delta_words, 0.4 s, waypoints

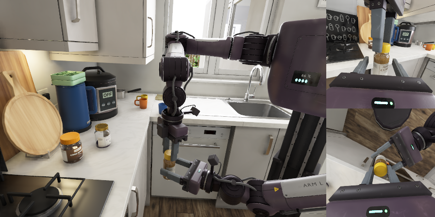R 38 343 496, 0 100 0, 52 0 -85, 38. L 39 392 494, -88 0 48, 48 0 88, 69. Camera 477, 2 34 94, 100 -4 0

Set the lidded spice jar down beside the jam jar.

R left 25 down 1 away 34 cw 4 close 10 L right 44 near 24 tipaway 0
